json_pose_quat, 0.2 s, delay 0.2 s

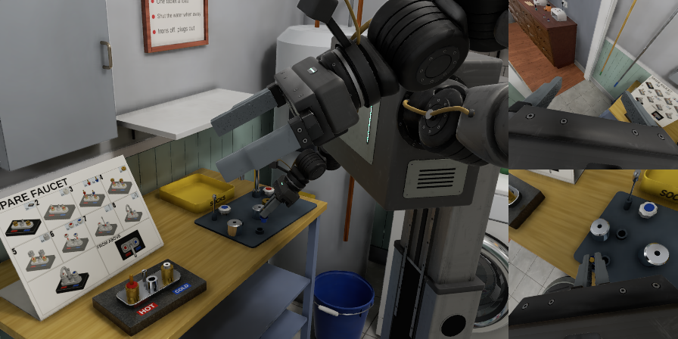R 218 -410 92, 65 -6 -76, -9 -100 1, 8. L 448 419 608, 87 -7 -48, -6 -100 4, 110. Base. Camera 509 860 758, -18 -91 -37, -98 19 2
{"right": {"position": [0.218, -0.410, 0.092], "rotation": [0.018, 0.936, -0.039, 0.349], "gripper": 0.008}, "left": {"position": [0.448, 0.419, 0.608], "rotation": [0.032, 0.861, -0.018, 0.507], "gripper": 0.110}, "base": [0.000, 0.000, 0.000]}

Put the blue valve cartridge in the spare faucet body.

{"right": {"position": [0.303, -0.342, 0.105], "rotation": [-0.012, 0.936, 0.029, 0.351], "gripper": 0.000}, "left": {"position": [0.449, 0.419, 0.607]}}
